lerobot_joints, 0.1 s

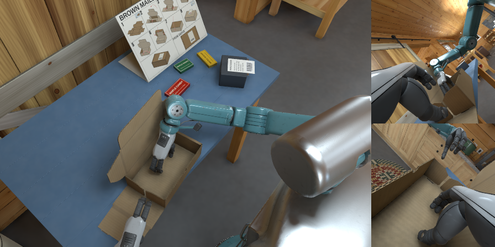R joints 61 5 -46 67 70 -84 -55, 513 21 837, -4 0 -100, -13 99 0, 55, tips 16 11 124, 21 82 125, 4 81 124. L joints -6 50 7 117 127 -49 -78, 410 220 924, 34 -65 -68, -28 62 -74, 55, tips 15 -11 124, 21 -81 125, 4 -81 125. Torso joints 260. Base. Camera 151 387 1823, 35 -45 -82, -77 -64 3
{"right_j1.pos": 61.2, "right_j2.pos": 4.5, "right_j3.pos": -45.5, "right_j4.pos": 67.2, "right_j5.pos": 69.8, "right_j6.pos": -84.3, "right_j7.pos": -54.6, "right_grip.pos": 57, "right_thumb_x.pos": 16.0, "right_thumb_y.pos": 11.5, "right_thumb_z.pos": 124.0, "right_index_x.pos": 21.5, "right_index_y.pos": 82.2, "right_index_z.pos": 125.0, "right_middle_x.pos": 3.9, "right_middle_y.pos": 81.0, "right_middle_z.pos": 124.3, "left_j1.pos": -6.3, "left_j2.pos": 50.2, "left_j3.pos": 6.6, "left_j4.pos": 116.5, "left_j5.pos": 127.2, "left_j6.pos": -48.7, "left_j7.pos": -78.0, "left_grip.pos": 57, "left_thumb_x.pos": 15.0, "left_thumb_y.pos": -11.4, "left_thumb_z.pos": 124.1, "left_index_x.pos": 21.0, "left_index_y.pos": -81.3, "left_index_z.pos": 125.2, "left_middle_x.pos": 3.8, "left_middle_y.pos": -81.4, "left_middle_z.pos": 125.1, "t1.pos": 260.4, "forward.pos": 0.0, "left.pos": 0.0, "turn_left.pos": 0.0}

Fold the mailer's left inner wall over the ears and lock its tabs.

{"right_j1.pos": 63.4, "right_j2.pos": 2.0, "right_j3.pos": -45.2, "right_j4.pos": 58.2, "right_j5.pos": 71.9, "right_j6.pos": -86.5, "right_j7.pos": -56.9, "right_grip.pos": 59, "right_thumb_x.pos": 15.3, "right_thumb_y.pos": 12.0, "right_thumb_z.pos": 124.4, "right_index_x.pos": 21.6, "right_index_y.pos": 83.3, "right_index_z.pos": 125.1, "right_middle_x.pos": 3.8, "right_middle_y.pos": 82.2, "right_middle_z.pos": 125.9, "left_j1.pos": -12.0, "left_j2.pos": 40.3, "left_j3.pos": 12.8, "left_j4.pos": 112.2, "left_j5.pos": 132.7, "left_j6.pos": -55.4, "left_j7.pos": -89.4, "left_grip.pos": 57, "left_thumb_x.pos": 15.0, "left_thumb_y.pos": -11.5, "left_thumb_z.pos": 124.1, "left_index_x.pos": 20.4, "left_index_y.pos": -81.6, "left_index_z.pos": 124.8, "left_middle_x.pos": 4.2, "left_middle_y.pos": -82.2, "left_middle_z.pos": 124.8, "t1.pos": 259.8, "forward.pos": 0.1, "left.pos": 0.0, "turn_left.pos": 0.0}
